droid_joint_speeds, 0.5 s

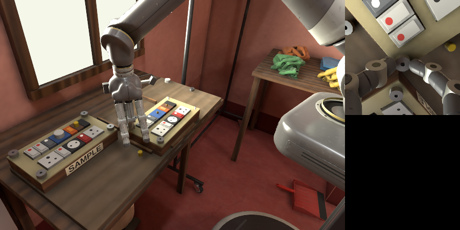R joints -22 47 16 89 -31 58 -131, 560 328 92, -5 -3 -100, -93 36 3, 18, tips 0 -21 175, 30 118 163, 0 20 177, -30 119 162. Torso joints 768. Camera 4 662 566, 59 -57 -57, -66 -75 7

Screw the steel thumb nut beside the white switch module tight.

[-0.29, -0.11, -0.43, 0.15, 0.50, -0.29, 1.71, 0.98, 0.000, 0.004, -0.001, 0.000, -0.011, 0.007, 0.000, -0.002, 0.000, 0.000, -0.021, 0.014, 0.001]
